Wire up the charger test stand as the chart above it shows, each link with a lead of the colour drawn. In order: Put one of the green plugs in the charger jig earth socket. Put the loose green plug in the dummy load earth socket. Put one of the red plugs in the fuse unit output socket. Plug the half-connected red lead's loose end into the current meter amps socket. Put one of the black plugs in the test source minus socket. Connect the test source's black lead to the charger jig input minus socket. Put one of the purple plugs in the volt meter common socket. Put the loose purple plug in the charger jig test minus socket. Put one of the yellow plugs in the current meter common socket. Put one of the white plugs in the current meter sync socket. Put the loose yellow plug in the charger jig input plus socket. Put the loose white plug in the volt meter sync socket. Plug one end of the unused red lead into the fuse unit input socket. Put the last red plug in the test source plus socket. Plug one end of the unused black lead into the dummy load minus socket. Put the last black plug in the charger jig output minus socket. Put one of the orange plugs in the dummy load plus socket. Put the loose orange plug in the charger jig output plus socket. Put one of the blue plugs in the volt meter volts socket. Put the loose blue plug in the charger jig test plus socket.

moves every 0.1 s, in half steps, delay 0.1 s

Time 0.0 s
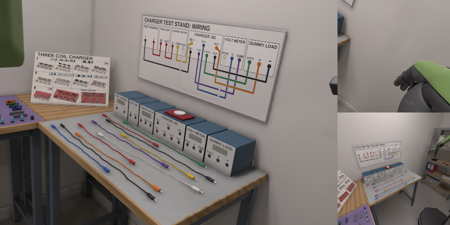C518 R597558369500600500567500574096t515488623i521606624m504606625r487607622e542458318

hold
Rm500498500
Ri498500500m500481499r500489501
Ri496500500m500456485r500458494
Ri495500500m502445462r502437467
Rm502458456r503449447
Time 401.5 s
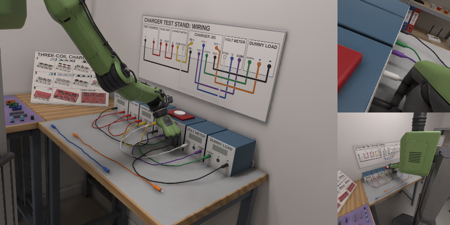C518 R519628534513597520560508420000t516536606i519551608m506545563r489544555e461550487

hold
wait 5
Rt502506497i501495496m500500502r500499502
Rt502501499i500503499m500500504r500499505
Rt502497500i499510500m500500507r501497509
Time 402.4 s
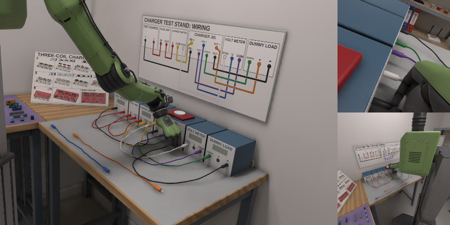C518 R519628534513597519560508420000t516536606i519551608m506545564r489543556e461550487

Rt501496500i498511500m500499509r500499507
Rt501496500i499509500r500499505
Rt500497500i499504500m500499504r500499503
Rt500499500
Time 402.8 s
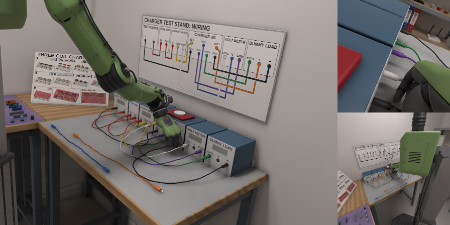C518 R519628534513597520560508420006t518532606i518562607m506544573r490541565e461550487

R498498498i500501501
R493482492498500498500
R486460487495500493500
R461448484497504493500
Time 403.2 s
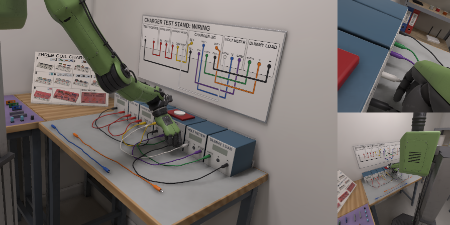C518 R518624533515597518560506420007t517531606i518563608m506543574r490540566e462550483

R431450488499510496500
R402476500502522502500
R388502516504534509500
R395512523504542509500
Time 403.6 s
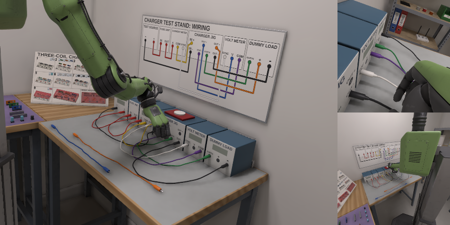C518 R501619532517597517548507413007t517531606i518563608m506543574r490540566e457554479

R418508520503540505500
R450502512502528502500
hold
hold
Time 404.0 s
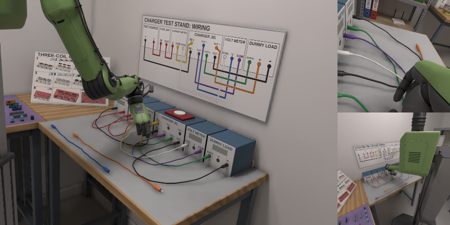C518 R490619534518597515529509405007t517531606i518563608m506543574r490540566e451557484

hold
hold
hold
hold
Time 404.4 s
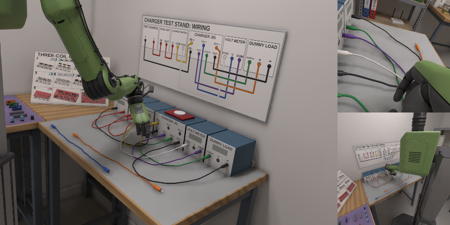C518 R490619535518597515529509405007t517531606i518563608m506543574r490540566e451557484

R498502500
hold
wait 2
B500500498
B500500490
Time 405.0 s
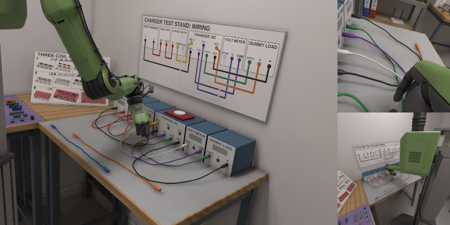C518 R489620534517597515529510405007t517531606i518563608m506543574r490540566e451557484

B500500476
B500500461
B500500447
R500500498 B500500437
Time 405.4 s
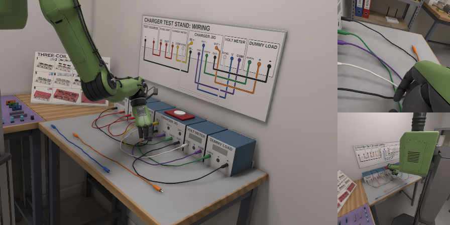C518 R496620522519597513520509402007t517531606i518563608m506543574r490540566e452557476

R500500498 B500500428
B500500424
B500500421
B500500421
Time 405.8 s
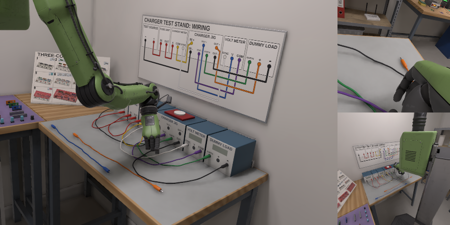C518 R505620494521597509499509400007t517531606i518563608m506543574r490540566e452557458

B500500425
B500500431
B500500440
B500500451
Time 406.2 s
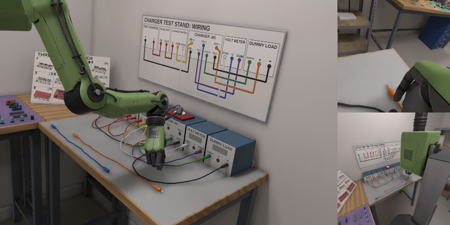C518 R508620466523597505479510403007t517531606i518563608m506543574r490540566e449557441

B500500465
B500500479
R500498502 B503500489
B512500484
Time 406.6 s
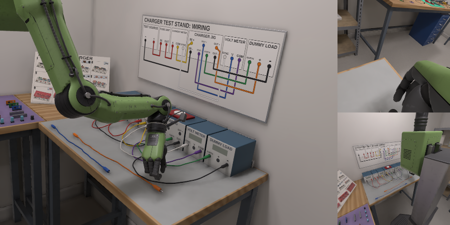C518 R507620456523597503472510404007t517531606i518563608m506543574r490540566e447557435

R502500502 B525499468
B535499452
B537498450
R504502501 B529499461
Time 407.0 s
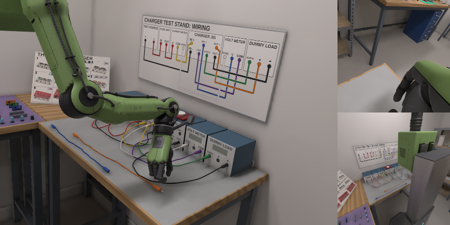C518 R514620450523597500462509408007t517531606i518563608m506543574r490540566e452557436

B515500479
R493496496
hold
hold
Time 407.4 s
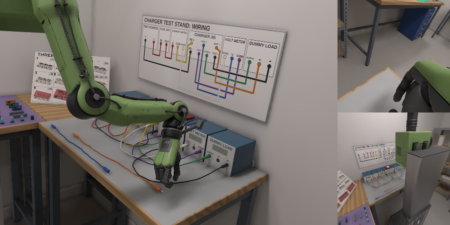C518 R516620447523597500458510410007t517531606i518563608m506543574r490540566e453557435

hold
R505502503
hold
hold
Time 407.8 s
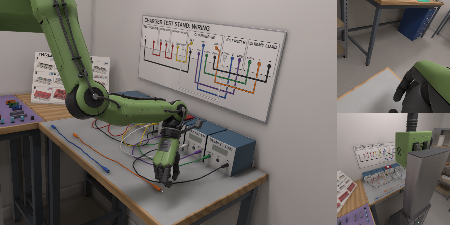C518 R516620447523597500458509410007t517531606i518563608m506543574r490540566e453557435

hold
hold
hold
R486510520502508502500
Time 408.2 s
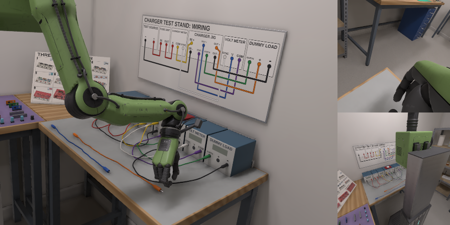C518 R516620447523597500458510410007t517531606i518563608m506543574r490540566e453557435

R468518538504518503500
R452522553504524503500
R449522559504526503500
R451522559503524505500
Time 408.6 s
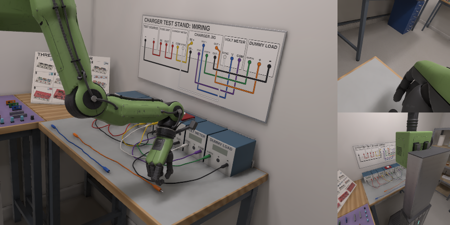C518 R508624457521598499445511417007t517531606i518563608m506543574r490540566e451559443

R456518552501522504500
R462514543501518504500
R470510535502514502500
R481506523
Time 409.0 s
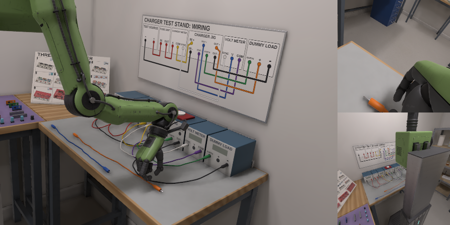C518 R500627465518598497434510425007t517531606i518563608m506543574r490540566e448561450

hold
R500500502500500502500
hold
hold
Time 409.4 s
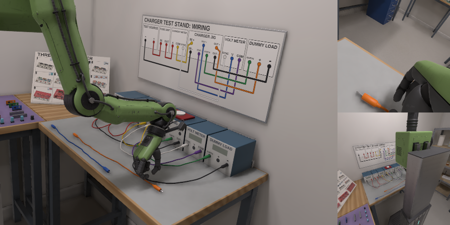C518 R499627467517598497433510426007t517531606i518563608m506543574r490540566e448561451

hold
hold
R498500500
R498500498
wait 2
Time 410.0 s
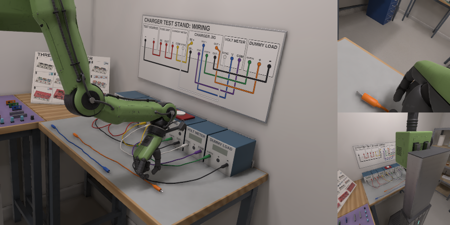C518 R499627466517598497434510426007t517531606i518563608m506543574r490540566e448561450

hold
R505506497497502504500
R509510496494504507500
R511516494494506509500
R512518492494506511500
